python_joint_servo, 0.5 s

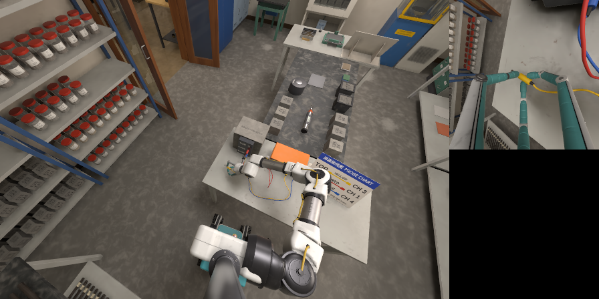R joints 80 18 -118 88 -115 24 23, 504 145 49, 25 52 -82, -36 -73 -58, 18, tips 0 -20 200, 11 7 199, -13 5 199. Torso joints 487. Base. Camera 40 17 1195, 46 16 -87, 33 -94 0
arm.servo_j([1.389, 0.317, -2.064, 1.533, -2.016, 0.426, 0.406])
arm.gripper.move(0.018)
arm.move_thumb(0.000, -0.020, 0.200)
arm.move_index(0.011, 0.007, 0.199)
arm.move_middle(-0.013, 0.005, 0.199)
torso.move(0.487)
base.move(0.000, 0.000, 0.000)

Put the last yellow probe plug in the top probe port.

arm.servo_j([1.352, 0.370, -1.827, 1.781, -2.405, 0.902, 1.046])
arm.gripper.move(0.003)
arm.move_thumb(0.000, -0.019, 0.200)
arm.move_index(0.003, 0.005, 0.196)
arm.move_middle(-0.003, 0.005, 0.196)
